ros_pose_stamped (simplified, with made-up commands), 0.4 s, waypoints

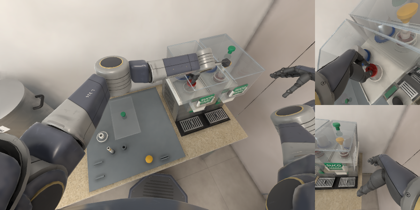R 561 -497 356, -4 50 -87, 100 8 0, 96, tips 15 -12 123, 21 106 124, 4 106 125, -13 107 122, -28 104 102. L 608 -125 296, -3 -5 -100, -99 -14 3, 3, tips 15 -33 123, 16 -58 125, 6 -45 63, -10 -43 56, -22 -42 51. Base. Head 6 57. Camera 105 4 819, 54 5 -84, 10 -100 0
right_pose: {position: {x: 0.5612, y: -0.4974, z: 0.3556}, orientation: {x: -0.657, y: -0.709, z: -0.175, w: 0.189}}
right_gripper: {position: 0.0960}
right_thumb: {thumb_x: 0.0150, thumb_y: -0.0120, thumb_z: 0.1231}
right_index: {index_x: 0.0211, index_y: 0.1057, index_z: 0.1242}
right_middle: {middle_x: 0.0040, middle_y: 0.1063, middle_z: 0.1253}
right_ring: {ring_x: -0.0125, ring_y: 0.1067, ring_z: 0.1216}
right_little: {little_x: -0.0281, little_y: 0.1044, little_z: 0.1022}
left_pose: {position: {x: 0.6083, y: -0.1249, z: 0.2956}, orientation: {x: 0.757, y: -0.653, z: 0.007, w: 0.029}}
left_gripper: {position: 0.0033}
left_thumb: {thumb_x: 0.0151, thumb_y: -0.0333, thumb_z: 0.1234}
left_index: {index_x: 0.0160, index_y: -0.0583, index_z: 0.1254}
left_middle: {middle_x: 0.0061, middle_y: -0.0450, middle_z: 0.0632}
left_ring: {ring_x: -0.0097, ring_y: -0.0430, ring_z: 0.0557}
left_little: {little_x: -0.0220, little_y: -0.0415, little_z: 0.0510}
base: {forward: 0.0000, left: 0.0000, turn_left: 0.000}
head: {pan: 0.099, tilt: 0.998}

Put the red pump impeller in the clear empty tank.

right_pose: {position: {x: 0.5611, y: -0.4973, z: 0.3558}, orientation: {x: -0.657, y: -0.709, z: -0.174, w: 0.189}}
left_pose: {position: {x: 0.6076, y: -0.1234, z: 0.2873}, orientation: {x: 0.756, y: -0.653, z: 0.007, w: 0.029}}
left_gripper: {position: 0.0000}
left_thumb: {thumb_x: 0.0211, thumb_y: -0.0653, thumb_z: 0.1084}
left_index: {index_x: 0.0229, index_y: -0.0264, index_z: 0.1080}
left_middle: {middle_x: 0.0060, middle_y: -0.0449, middle_z: 0.0631}
left_ring: {ring_x: -0.0098, ring_y: -0.0432, ring_z: 0.0555}
left_little: {little_x: -0.0214, little_y: -0.0408, little_z: 0.0512}
